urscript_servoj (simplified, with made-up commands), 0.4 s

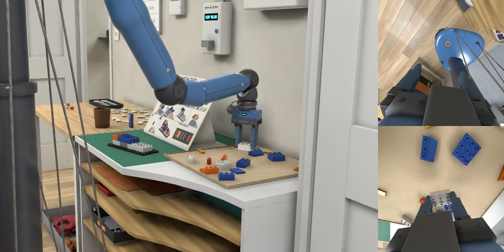R joints 27 24 75 0 -98 -21, 527 -446 74, 1 -1 -100, -11 -99 0, 46. L joints 10 -48 143 0 -100 -10, 134 225 100, -9 -1 -100, 0 -100 1, 94. Torso joints 697. Base. Camera -1000 -957 451, 88 42 -19, 43 -90 1
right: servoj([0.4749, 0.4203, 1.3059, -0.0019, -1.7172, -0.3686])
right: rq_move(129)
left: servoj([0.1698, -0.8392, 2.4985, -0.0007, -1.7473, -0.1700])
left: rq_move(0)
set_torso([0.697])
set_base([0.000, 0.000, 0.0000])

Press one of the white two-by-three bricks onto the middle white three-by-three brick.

right: servoj([0.2444, 0.2969, 1.4974, -0.0006, -1.7954, -0.5065])
right: rq_move(155)
